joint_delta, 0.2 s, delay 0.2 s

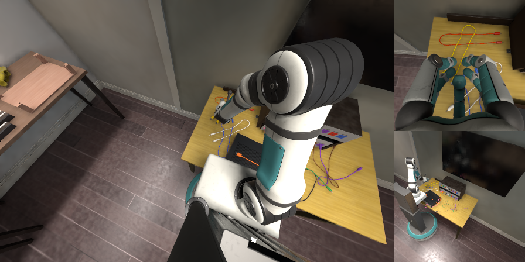R joints -37 26 135 52 -31 121, 525 222 935, 71 2 -70, -53 -63 -56, 24, tips 0 -22 147, 21 -7 147, 9 13 146, 12 -17 93, -15 -5 146. Torso joints 714. Base. Camera -3 211 1637, 39 16 -91, 37 -93 0

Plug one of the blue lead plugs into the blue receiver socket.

R542590575268375704500t500499499i500500500m501500500r500500501l500500500 B500500500
